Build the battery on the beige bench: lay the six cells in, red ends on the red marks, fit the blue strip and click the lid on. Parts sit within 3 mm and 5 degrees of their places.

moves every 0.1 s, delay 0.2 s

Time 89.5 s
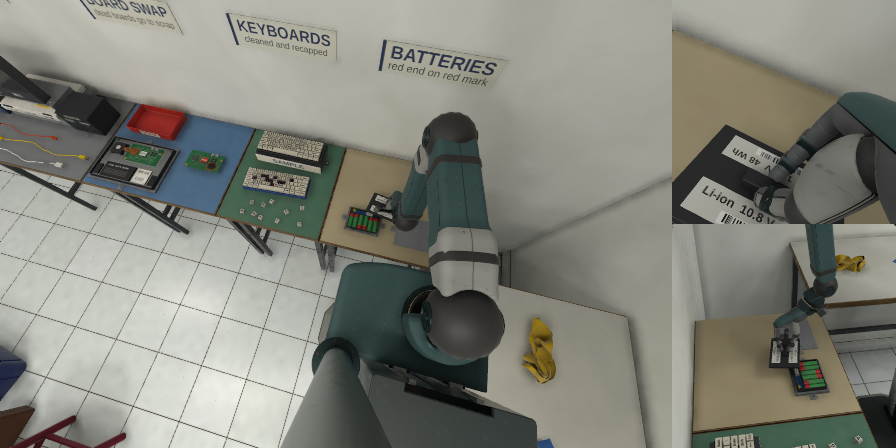C568 R555739367472595516545497589002t518535624i516557625m507545563e560603339

R466506485499493502500
R479507491500496502500t501513496i502486495
R489506496500498501500t501507498i502491497
R495504499t501505498i501493498
R498502500
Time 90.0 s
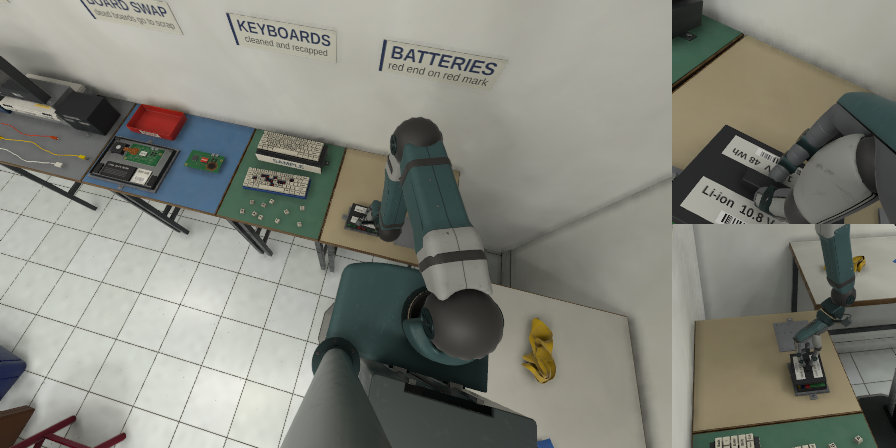C568 R535741358467594511532500595002t518535624i516557625m507545563e545606339

Rt500506498
hold
hold
R500501499502498498500
R500503499504495497500
R500504498505494496500
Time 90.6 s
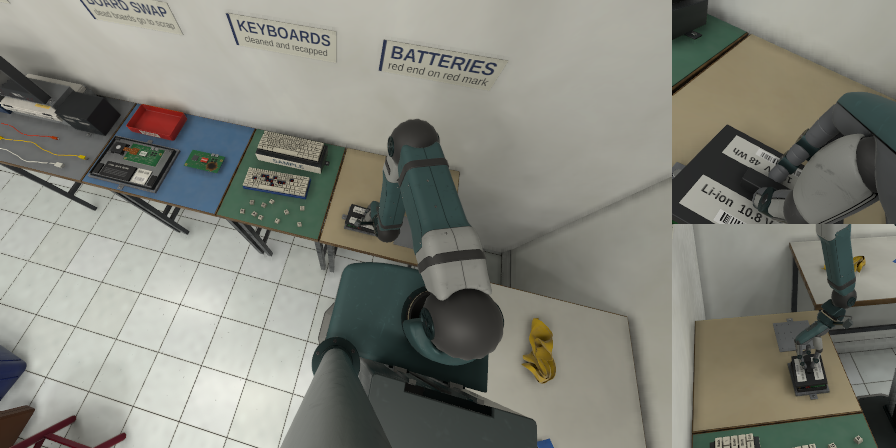C568 R533742357466594510531500595003t518533624i516557626m507545563e543607339

R500503499505495496500
R500502499503496497500
hold
hold
hold
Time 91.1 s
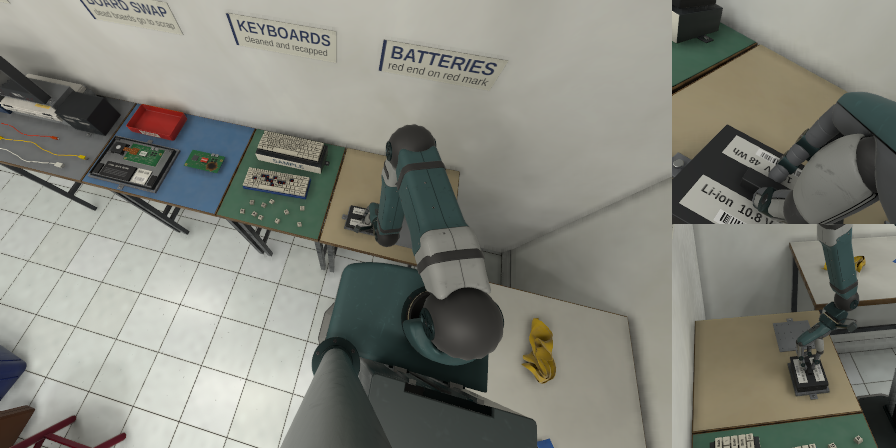C568 R533744357471595515523492597003t518533624i516557626m507545563e543611338

R499500501
R499501501
R499502500
R500503500
R501503500
R501504500
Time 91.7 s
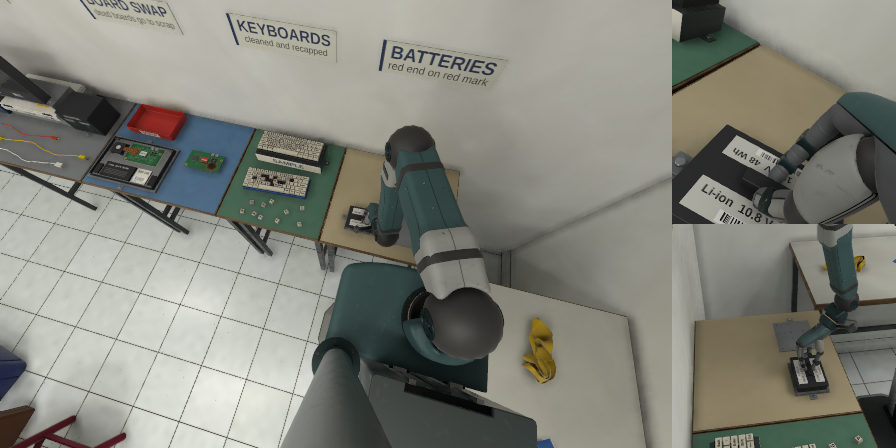C568 R533745357472595514522492597003t518533624i516557626m507545563e543612338

R501504500
R500503500
hold
hold
R500502500i501494498
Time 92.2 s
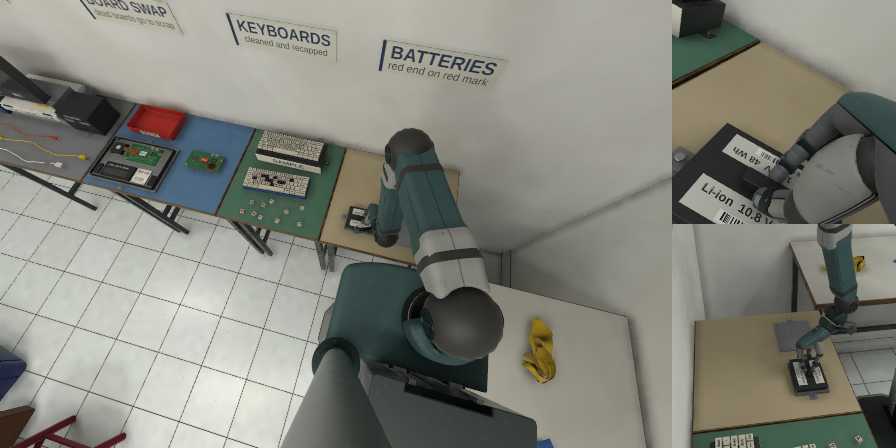C568 R533746357472595515522492597003t518534624i516557626m507545563e543613338

R500504500
R499507500t500507498i501493497
R499510501t500509498i502490497
R499512501t498509497i502487495
R499513502t499510497i503485494
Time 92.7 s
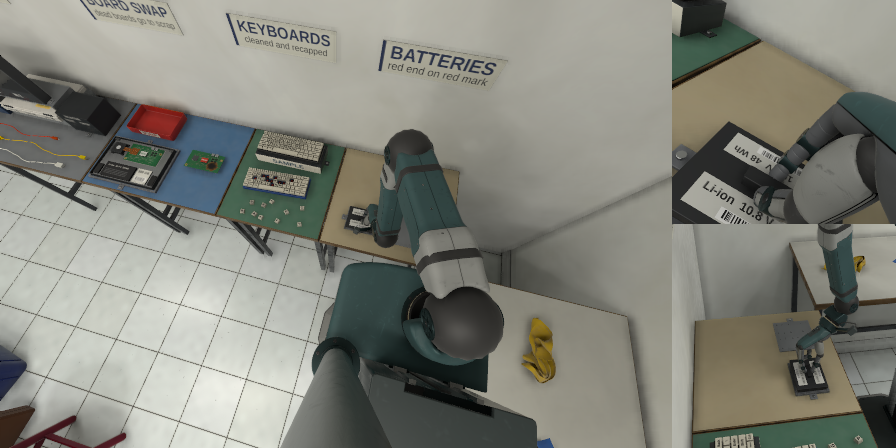C568 R533747357471595515522492597002t518535623i516559625m507545563e543614339

R499514503t499512496i503483493
Rt499514496i503481493
R499512502
R499511502
R500507502
R500502501
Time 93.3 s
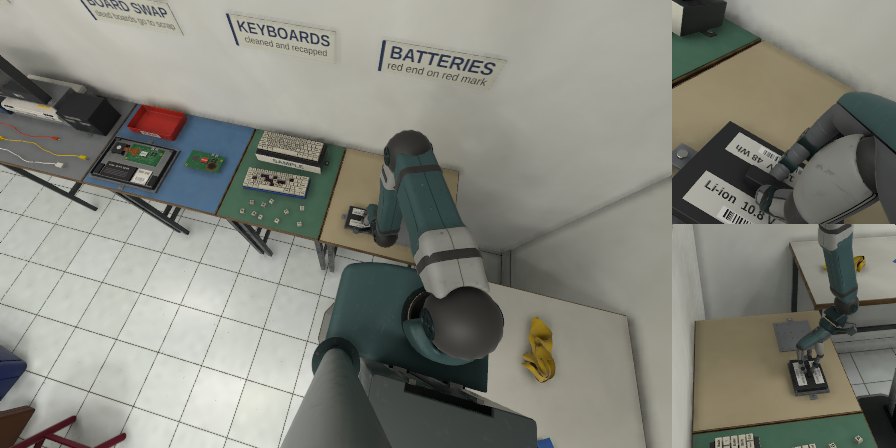C568 R532747358471595515522492597001t518536622i516558625m507545563e542615339

R501499501
R501497500
R501497500
R500497500t500514495i503485494
Rt500516494i503484493
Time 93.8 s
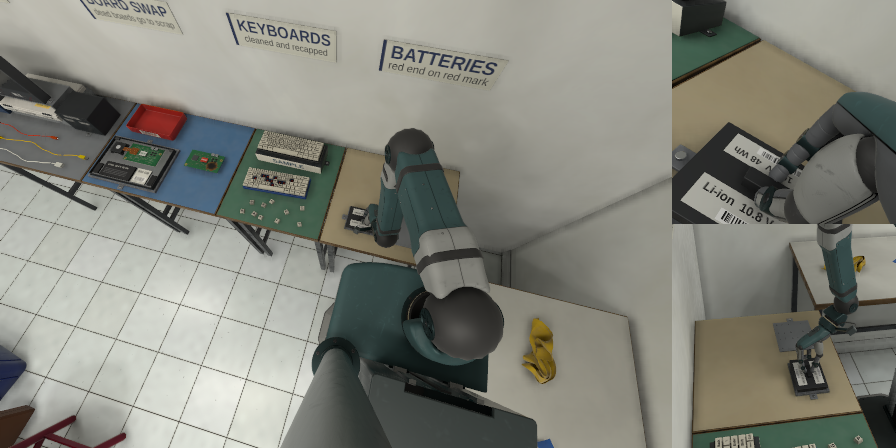C568 R533746357472595514522492597002t517535623i516557625m507545563e543613338

hold
hold
R500500500t500510497i502490497
Rt500501500i500498500
Rt500498500i500502500
R500497500t500496500i500503499
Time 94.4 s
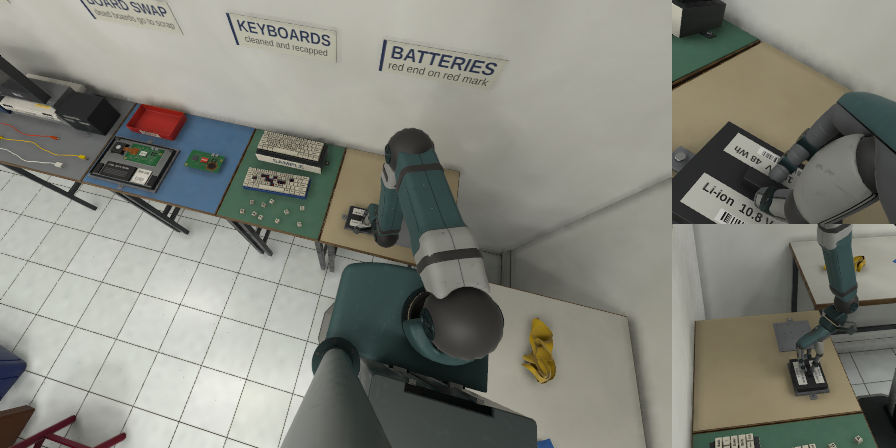C568 R533746357472595514522492597002t517534624i516557625m507545563e543613338

R500490499t500492500i500509499m500500502
R500483499t499482500i499519500
R500477499502500500500t498486501m500499507
R500474499505500501500i499510500m499500506
R500473498513500502500t499497500i500503500m499500506
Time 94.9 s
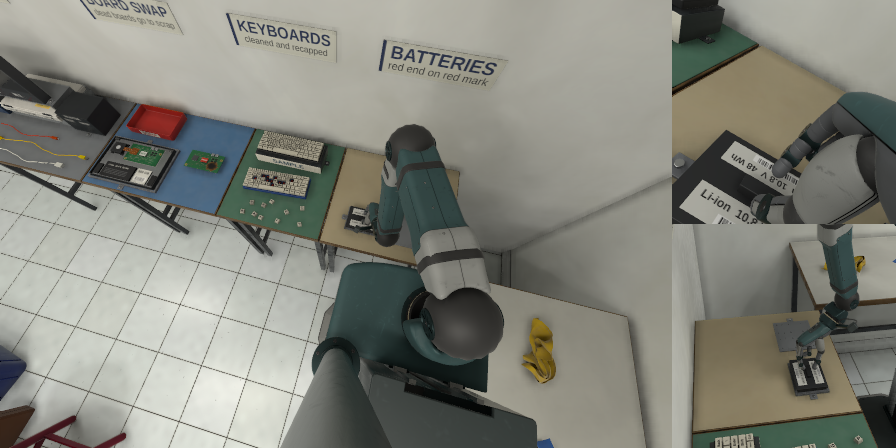C568 R533742357472595515522492597016t517525624i516568625m507545564e543610338

R501473496521500502500m500499505
R501478495525500503500m500499504
R500482496526500503500m500499503
R500490496521500503500
R500497496515500502500
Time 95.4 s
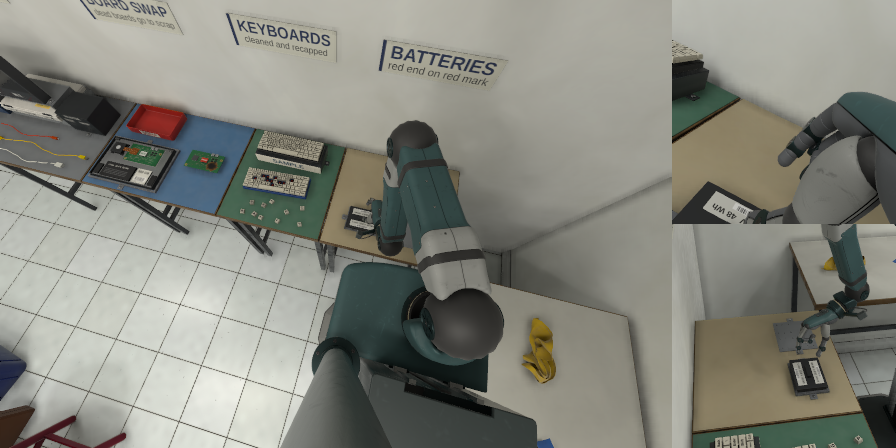C568 R533729357469589535522471593029t515516624i515578625m506544572e543610339

R500501498508500501500
hold
hold
hold
R500500500
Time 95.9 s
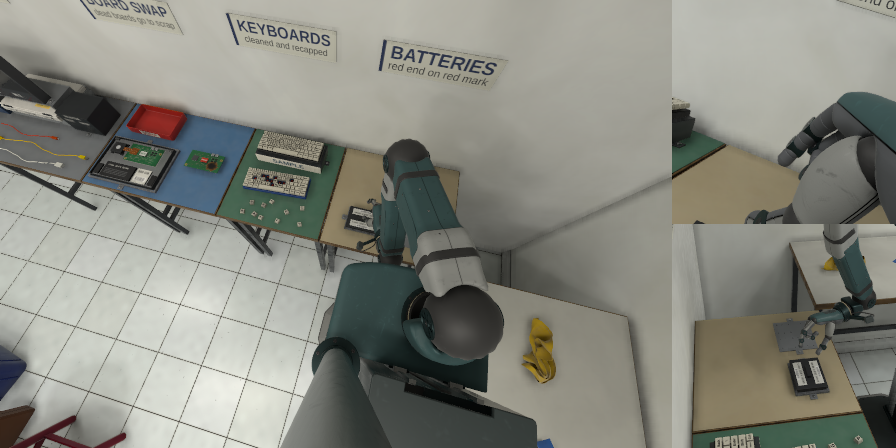C568 R533725356466575557524448582029t515516624i515578625m506543574e543621337

hold
hold
hold
hold
hold
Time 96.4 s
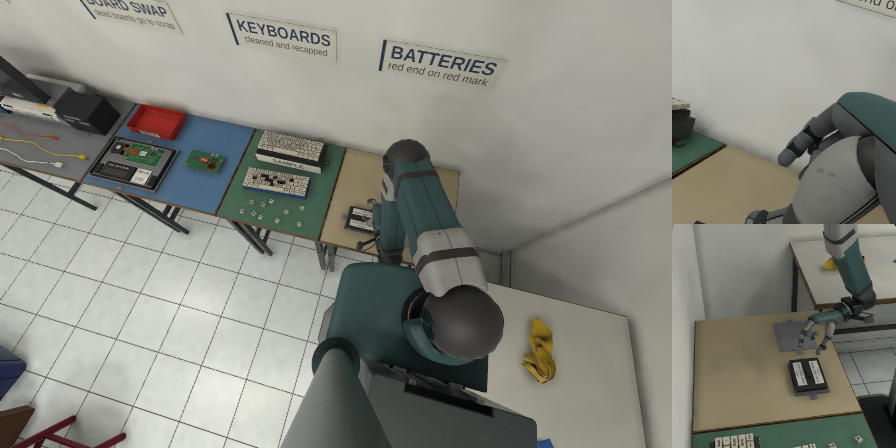C568 R533725356466575557524448582029t515516624i515578625m506543574e543621337

hold
hold
hold
hold
hold
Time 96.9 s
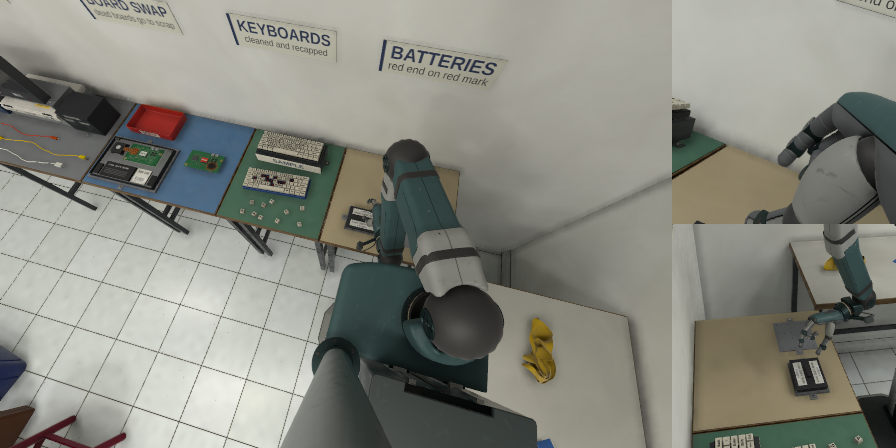C568 R533725356466575557524448582029t515516624i515578625m506543574e543621337

done
